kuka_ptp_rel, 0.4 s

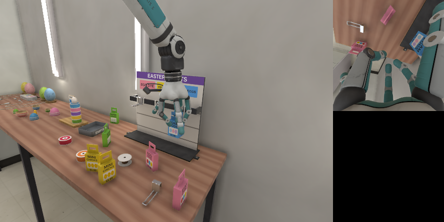R joints 11 34 99 -4 42 16, 622 -123 215, 8 -6 -100, 91 -41 9, 25, tips 0 -21 147, 112 -37 130, 12 17 147, -12 17 147, -113 -37 129. Torso joints 823. Base. Camera 176 -453 422, 73 61 -29, 65 -76 4

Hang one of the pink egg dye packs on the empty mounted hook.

PTP_REL {A1 4.51, A2 -1.57, A3 6.92, A4 -3.03, A5 -5.92, A6 13.32}
GRIP(25.7)
